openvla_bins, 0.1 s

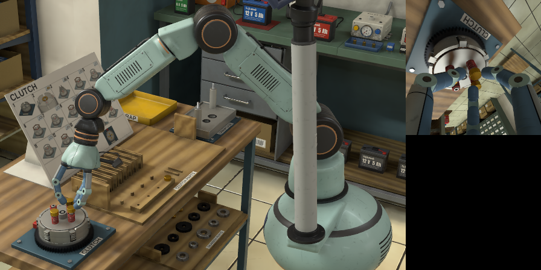R -324 164 1685, -22 97 13, -33 5 -94, 28, tips 0 -22 147, 19 11 147, -19 11 147. Base. Camera 1049, 3 -89 -46

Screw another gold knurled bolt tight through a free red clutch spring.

128 127 127 136 108 117 49 128 128 128 128 128 128 128 128 128 128 128 128
